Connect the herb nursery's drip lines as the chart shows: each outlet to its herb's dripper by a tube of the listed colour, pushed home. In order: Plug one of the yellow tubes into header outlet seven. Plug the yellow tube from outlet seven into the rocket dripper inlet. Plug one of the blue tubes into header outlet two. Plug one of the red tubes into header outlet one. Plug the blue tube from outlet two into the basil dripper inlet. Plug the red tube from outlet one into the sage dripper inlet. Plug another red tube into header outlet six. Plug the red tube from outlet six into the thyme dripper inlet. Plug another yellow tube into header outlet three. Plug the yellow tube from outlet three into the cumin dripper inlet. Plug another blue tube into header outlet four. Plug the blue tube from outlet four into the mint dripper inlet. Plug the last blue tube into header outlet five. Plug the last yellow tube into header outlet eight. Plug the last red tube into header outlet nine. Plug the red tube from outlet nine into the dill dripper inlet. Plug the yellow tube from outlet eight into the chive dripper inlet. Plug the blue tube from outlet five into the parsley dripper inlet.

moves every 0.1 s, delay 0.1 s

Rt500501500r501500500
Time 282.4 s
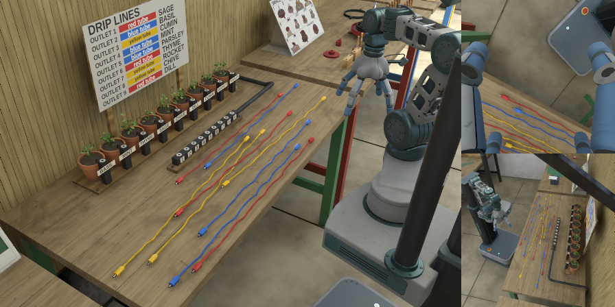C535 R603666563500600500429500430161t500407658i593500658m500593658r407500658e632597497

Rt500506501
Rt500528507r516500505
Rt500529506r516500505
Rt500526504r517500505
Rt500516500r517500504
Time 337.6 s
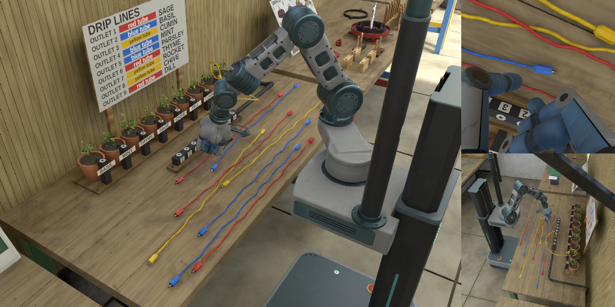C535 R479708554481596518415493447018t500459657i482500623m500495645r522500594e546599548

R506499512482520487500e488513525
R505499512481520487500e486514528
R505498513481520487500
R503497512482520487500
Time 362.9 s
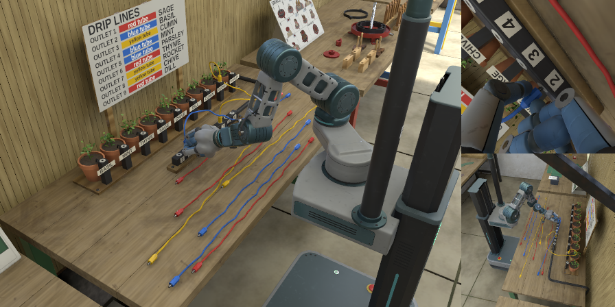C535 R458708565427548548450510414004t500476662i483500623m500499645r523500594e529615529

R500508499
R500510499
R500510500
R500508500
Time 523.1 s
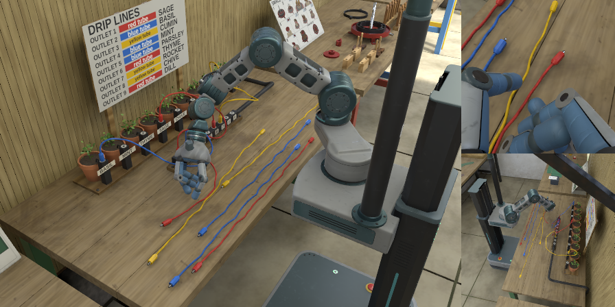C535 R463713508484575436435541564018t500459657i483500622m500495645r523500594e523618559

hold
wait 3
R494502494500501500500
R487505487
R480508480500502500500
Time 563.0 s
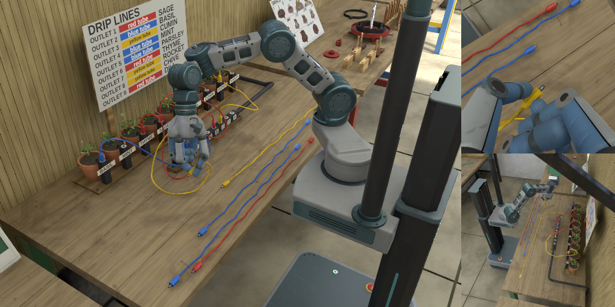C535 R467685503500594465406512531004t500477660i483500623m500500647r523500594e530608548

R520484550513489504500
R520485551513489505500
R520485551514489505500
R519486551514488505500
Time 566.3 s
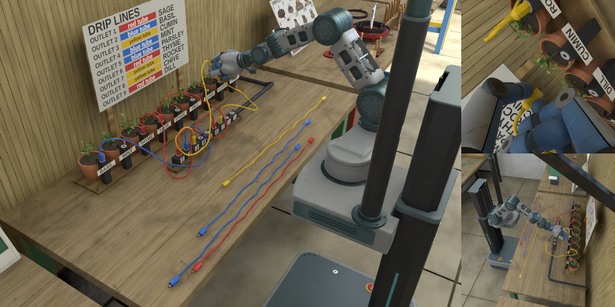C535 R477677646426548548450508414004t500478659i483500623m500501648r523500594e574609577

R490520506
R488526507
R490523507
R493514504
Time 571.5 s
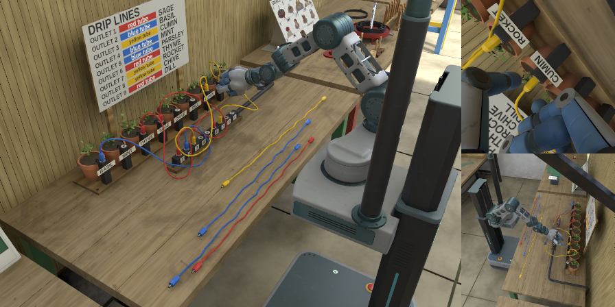C535 R487690640426547548449507415025t500457658i483500623m500502649r523500594e575613577

R539473476
R540474485498505498500
R540478496496513496500
R536486510494520493500e514487474
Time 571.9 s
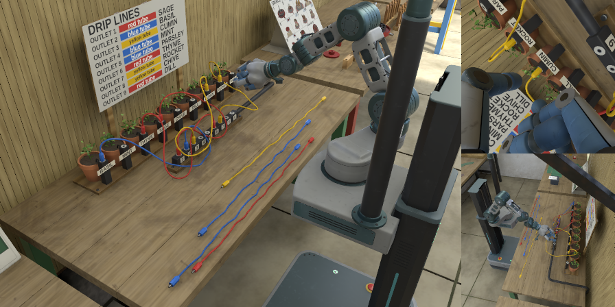C535 R504679633429549551444506417024t500458658i483500623m500502648r523500594e589601565

R533492520493524492500
R533494522493527492500
R533495520493528491500
R535497514493528491500
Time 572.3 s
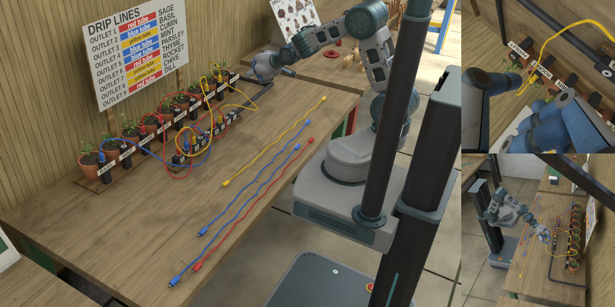C535 R519676641456561566420507440024t500458658i483500623m500502648r523500594e592597557

R536497510494528491500
R537499505494529491500
R537499501493529491500
R537500496493528491500
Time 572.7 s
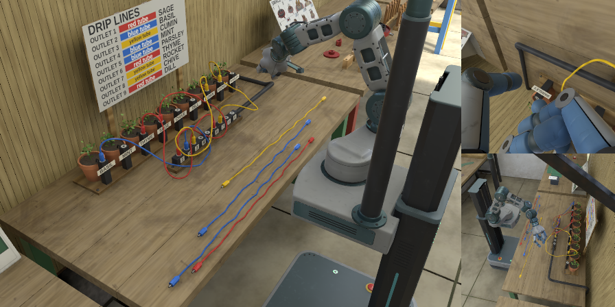C535 R535676644491570571404513475024t500458658i483500623m500502648r523500594e588597557

R536502491493528491500
R535506487493528491500
R533511483493528491500e474513511
R530521480494527491500
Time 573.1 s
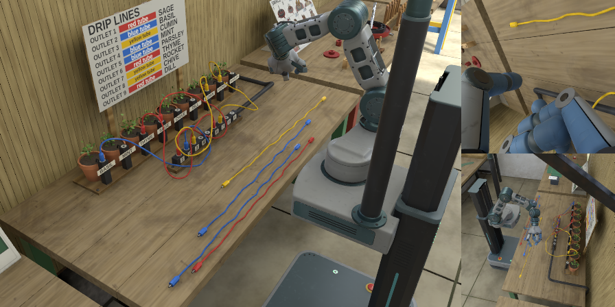C535 R551677640526576560404524511024t500458658i483500623m500502648r523500594e580598561

R525533478494526492500
R520543478494523493500
R517548480495519493500
R513548484496514495500
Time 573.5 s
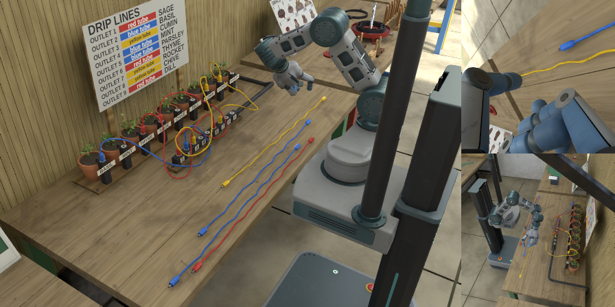C535 R562692631551576540416536540024t500458658i483500623m500502648r523500594e569606566

R508546489497510497500e485528510
R505538494498506499500
R502528497
R500514499
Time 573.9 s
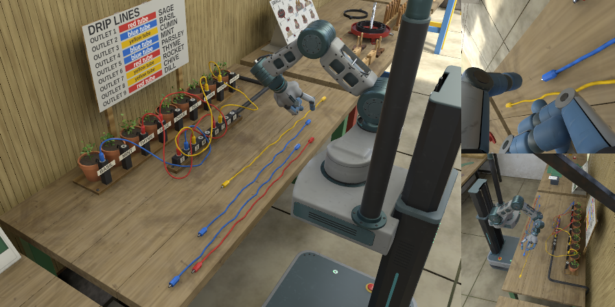C535 R566709626559575531423541549024t500458658i483500623m500502648r523500594e562617571

R500505500
hold
hold
hold
Rm500492495
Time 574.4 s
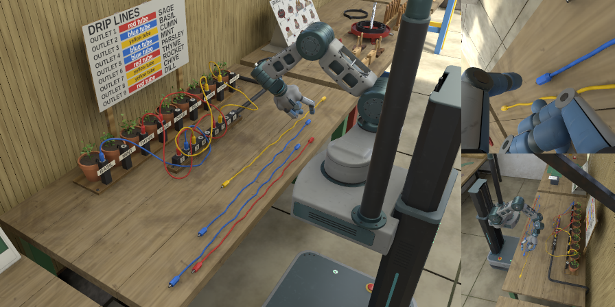C535 R566712626559575531423541549024t500458658i483500623m500502648r523500594e561618571

hold
Rm500492496
Rm500496498
hold
hold
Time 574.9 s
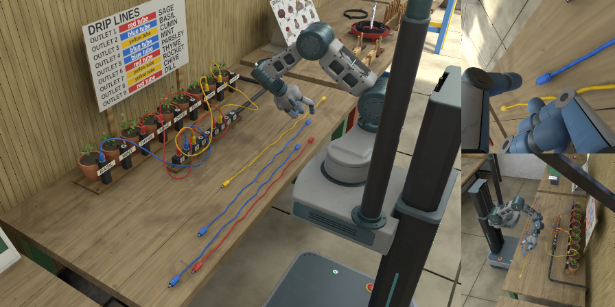C535 R566712626559575531423541549018t500458658i483500622m500495645r523500594e561618571

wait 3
R503510503500501499500
R506520507500502499500
R506524508500503500500
R504521505
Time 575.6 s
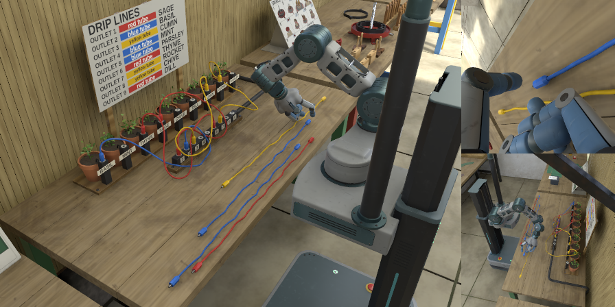C535 R567717628560574529424541550018t500458658i483500622m500495645r523500594e560621573

R502518502
R501515501
R500509500
R500503500
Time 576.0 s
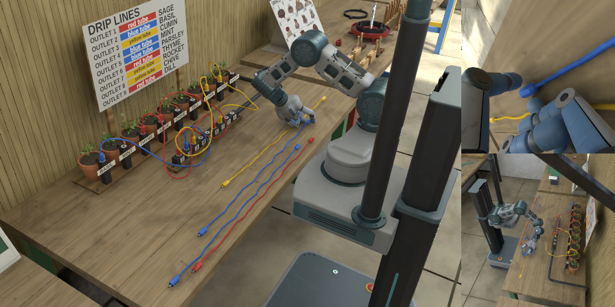C535 R568724629560575529425541551017t500458658i483500622m500495644r523500594e558626576

R500501500500500500500
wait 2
Rt500508503
hold
Rt500510502
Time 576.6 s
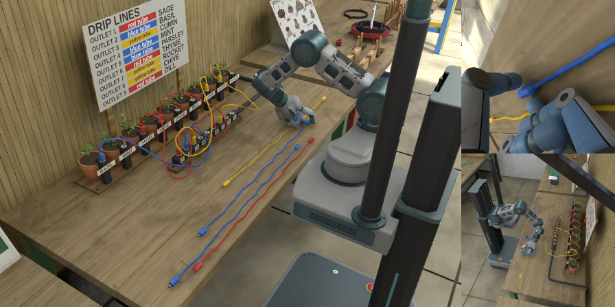C535 R568724629560575529425541552016t500460659i483500622m500494644r523500594e558626576

Rt500514498
Rt500516497
Rt500518495m500497498
Rt500519493m500495496
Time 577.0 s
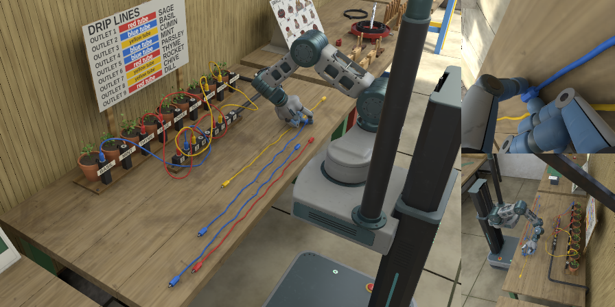C535 R568724629560575529425541552006t500470661i483500622m500495645r523500594e558626576

Rt500522490m500493494
Rm500491492
Rt500522490m500490491
R499503501
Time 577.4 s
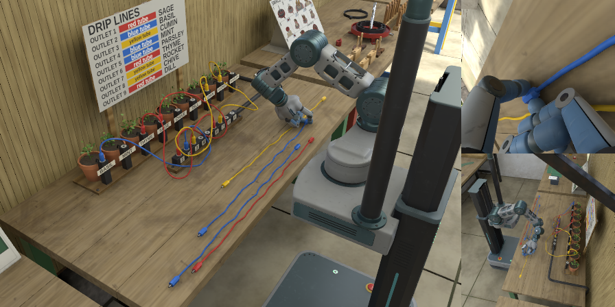C535 R568724629561574528425542552004t500473660i483500622m500496645r523500594e558626576

Rm500491492
hold
R499497501m500491493
R499487501m500492494
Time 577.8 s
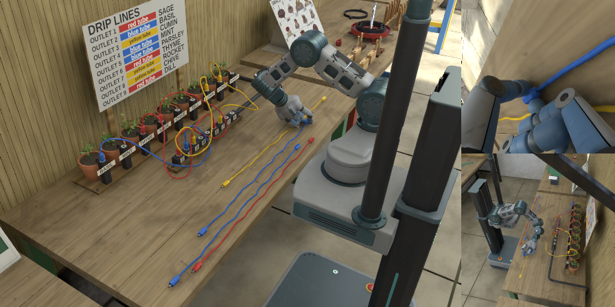C535 R568724629561574528425542552004t500474660i483500622m500497645r523500594e558626576

R500473500e509484493
R500462499e510479492
R500466500e508482494
R500483500
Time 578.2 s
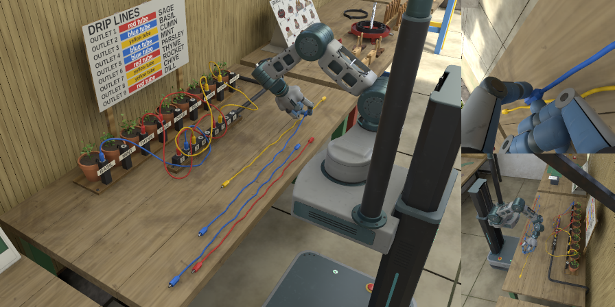C535 R568712629560575529424540551004t500477659i483500623m500500647r523500594e561620574

hold
hold
hold
R492494492499504505500
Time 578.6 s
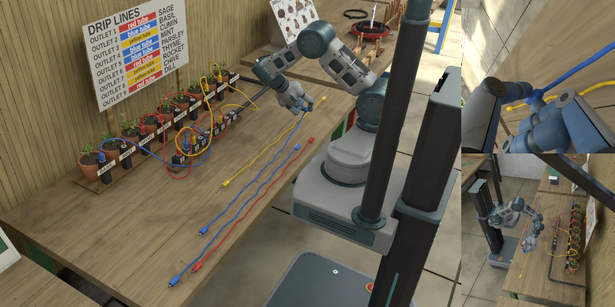C535 R568710629560575529425541551004t500477659i483500623m500500647r523500594e562618573

R485486483498509512500
R478479475497513519500
R474476471496516523500
R470475468495518524500
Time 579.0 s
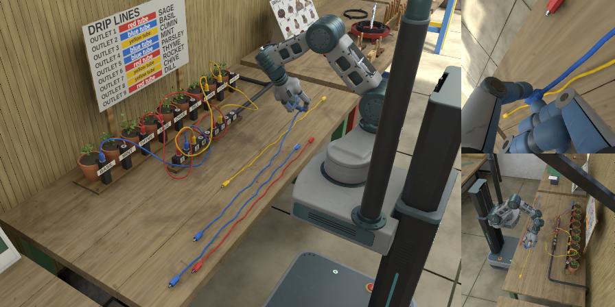C535 R561704621548586519426528561004t500477659i483500623m500500647r523500594e568612570

R469477468495518524500e537489478
R468480470495518525500
R468483471495518526500
R466486473495517526500
